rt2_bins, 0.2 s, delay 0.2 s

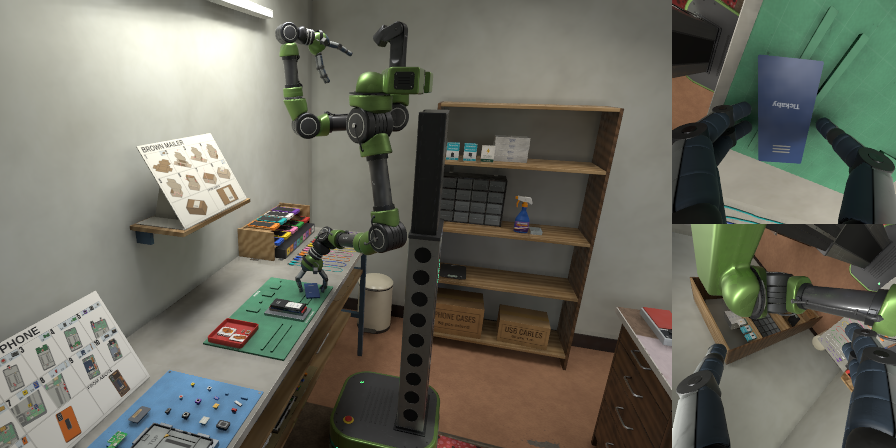R 306 -112 1761, -57 -42 -71, 50 51 -70, 126, tips 0 -75 146, 12 74 147, -12 74 147. L 333 117 878, 0 0 -100, 91 42 0, 71, tips 0 45 145, 12 -44 147, -12 -44 146. Base. Camera -202 1627 1694, 26 -91 -31, -96 -28 2

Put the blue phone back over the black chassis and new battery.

0 128 128 128 128 128 128 0 128 128 128 128 128 128 128 128 128 128 128 128 128 128 128 129 128 124 128 128 132 128 128 132 128 128 128 128
